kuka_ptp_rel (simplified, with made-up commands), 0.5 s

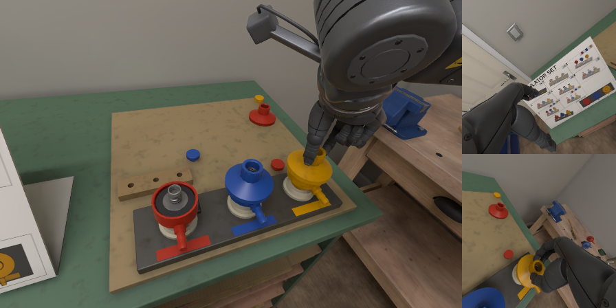R joints 159 51 -109 129 -77 115 -51, 385 -271 125, 0 1 -100, 44 -90 0, 22, tips 15 28 124, 24 64 125, 6 65 125, -10 43 56, -22 42 51. L joints 36 122 30 93 122 -99 19, 329 400 333, 0 0 -100, -100 0 0, 96, tips 15 12 123, 21 -106 124, 4 -106 125, -13 -107 122, -28 -104 102. Torso joints 130. Base. Head -22 30. Camera 203 -34 345, 66 -32 -68, -36 -93 9

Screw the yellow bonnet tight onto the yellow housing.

R: PTP_REL {A1 5.65, A2 -14.82, A3 -22.56, A4 -19.40, A5 28.00, A6 -0.41, A7 43.22}
R: GRIP(8.2)
R: SET_thumb({thumb_x -1.1, thumb_y -9.2, thumb_z 2.5})
R: SET_index({index_x 0.8, index_y 5.6, index_z 1.4})
R: SET_middle({middle_x 0.6, middle_y 7.0, middle_z 2.3})
L: PTP_REL {A1 0.05, A2 0.17, A3 0.12, A4 -0.23, A5 0.11, A6 -0.12, A7 -0.07}
SET_torso({t1 -1.0})
